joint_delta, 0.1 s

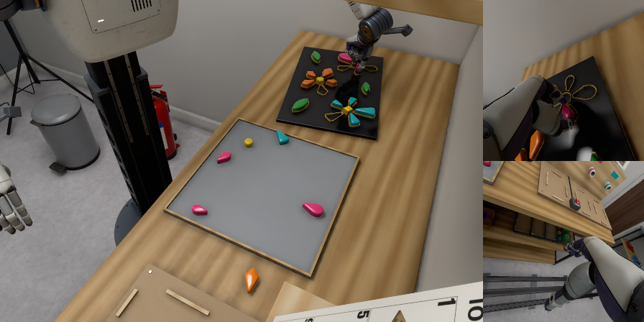R joints 81 124 -147 141 -15 -27 75, 190 -370 85, 0 0 -100, 100 0 0, 96, tips 15 -12 123, 21 106 124, 4 106 125, -13 107 122, -28 104 102. L joints 80 88 -127 76 72 -70 142, 237 726 45, 0 0 -100, 77 -63 0, 18, tips 15 -24 125, 15 -68 125, 7 -45 63, -10 -42 56, -22 -42 51. Torso joints 783. Base. Camera 876 -247 724, -56 40 -73, 60 80 -2

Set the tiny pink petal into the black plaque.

R500501500500500501500500 L488491495494501518509485t501491498i501509498m500500500r500500500l500500500 B500500500
